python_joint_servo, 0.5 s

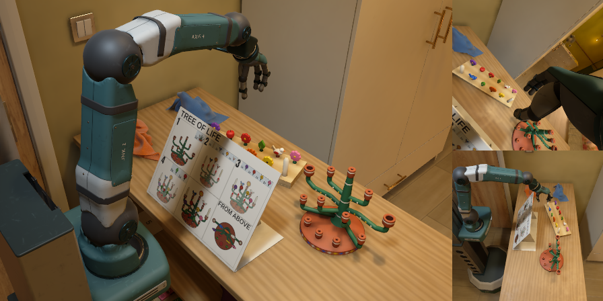R joints -12 5 101 39 0, 569 127 386, -3 -1 -100, 98 21 -3, 47, tips 15 16 124, 21 78 126, 4 78 125. Torso joints 638. Base. Camera -211 -673 1015, 52 60 -60, 76 -65 1
arm.servo_j([-0.215, 0.084, 1.759, 0.683, 0.000])
arm.gripper.move(0.047)
arm.move_thumb(0.015, 0.016, 0.124)
arm.move_index(0.021, 0.078, 0.126)
arm.move_middle(0.004, 0.078, 0.125)
torso.move(0.638)
base.move(0.000, 0.000, 0.000)

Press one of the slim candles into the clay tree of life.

arm.servo_j([-0.364, 0.278, 1.747, 0.524, 0.003])
arm.gripper.move(0.024)
arm.move_thumb(0.016, 0.033, 0.122)
arm.move_index(0.021, 0.064, 0.124)
arm.move_middle(0.004, 0.069, 0.124)
